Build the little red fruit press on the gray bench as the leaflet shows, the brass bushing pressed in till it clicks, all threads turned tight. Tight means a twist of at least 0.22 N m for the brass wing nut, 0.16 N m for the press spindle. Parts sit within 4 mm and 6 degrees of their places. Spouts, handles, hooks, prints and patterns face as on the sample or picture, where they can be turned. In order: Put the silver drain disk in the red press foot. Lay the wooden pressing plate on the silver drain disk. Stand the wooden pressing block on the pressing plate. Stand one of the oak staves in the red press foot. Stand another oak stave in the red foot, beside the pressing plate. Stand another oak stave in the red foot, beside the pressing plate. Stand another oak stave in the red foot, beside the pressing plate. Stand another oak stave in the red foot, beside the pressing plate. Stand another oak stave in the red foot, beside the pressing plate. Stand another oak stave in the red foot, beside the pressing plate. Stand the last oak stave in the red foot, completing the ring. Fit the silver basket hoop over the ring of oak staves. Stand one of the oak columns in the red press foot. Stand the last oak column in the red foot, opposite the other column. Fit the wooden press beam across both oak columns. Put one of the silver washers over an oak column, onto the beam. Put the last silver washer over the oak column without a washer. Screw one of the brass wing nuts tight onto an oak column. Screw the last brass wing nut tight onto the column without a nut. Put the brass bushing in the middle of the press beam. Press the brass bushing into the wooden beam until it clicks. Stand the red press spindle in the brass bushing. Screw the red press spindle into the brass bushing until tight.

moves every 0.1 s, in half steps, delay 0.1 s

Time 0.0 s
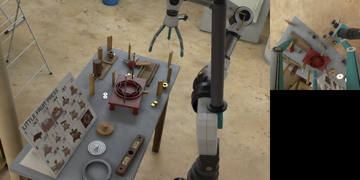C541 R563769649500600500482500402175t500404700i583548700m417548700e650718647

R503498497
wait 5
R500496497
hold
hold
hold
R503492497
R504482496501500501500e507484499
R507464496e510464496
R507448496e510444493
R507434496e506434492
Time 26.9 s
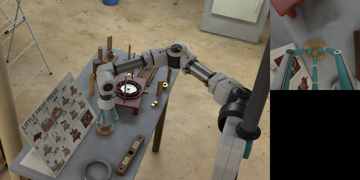C541 R487837564500600500533500406016t500485699i512507699m487507699e569743595

R500450500
R498422504
R498396515
R494372532
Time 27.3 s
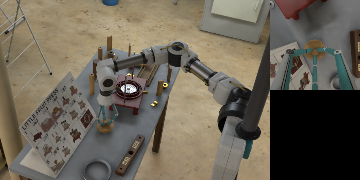C541 R487826565500600500533500406016t500485699i512507699m487507699e570739595

R492360553e515440505
R491356573
R496366593
R504378611500502500500
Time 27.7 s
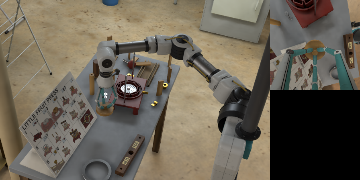C541 R485804577500600500533500406016t500485699i512507699m487507699e573729596

R517398625
R533416636
R551442641
R569466640
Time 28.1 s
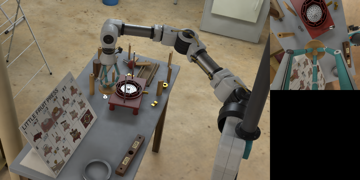C541 R490789599500600500533500405016t500485699i512507699m487507699e579724600

R585496631
R597524617500502500500
R599554596e590530545
R593580575e588536539
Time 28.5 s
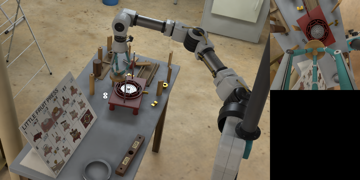C541 R505792620500600499532500405016t500485699i512507699m487507699e593727607

R577594551
R557602529501500499500
R532590514
R517570504
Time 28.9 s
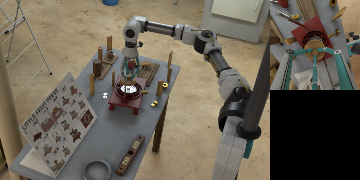C541 R515808627500600500532500405016t500485699i512507699m487507699e604733611

R507544499
R504524496
hold
hold
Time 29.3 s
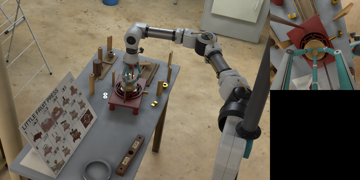C541 R516814627500600500532500405016t500485699i512507699m487507699e604736612

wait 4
R500498497
R500502497
R500504497
R500508497
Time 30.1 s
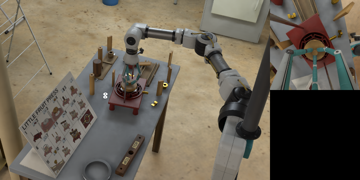C541 R516815627500600500532500405016t500485699i512507699m487507699e604736612

R500510497
R500512497
R501510499
R501510499
